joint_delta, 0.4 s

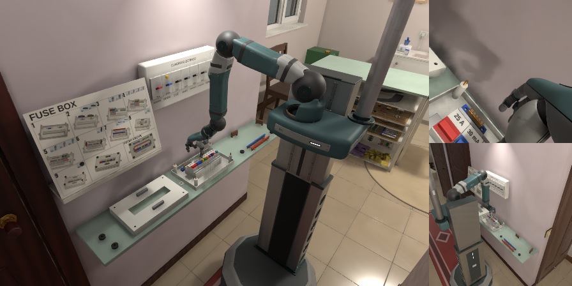R joints 80 67 114 -40 0, 144 -468 112, 2 -3 -100, 17 -98 3, 42, tips 15 7 125, 15 86 125, 6 43 74. Torso joints 888. Base. Camera 938 347 936, -63 -54 -56, -66 75 3

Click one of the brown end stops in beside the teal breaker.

R501500501500500501t500500500i500500500m500501499 B412500499
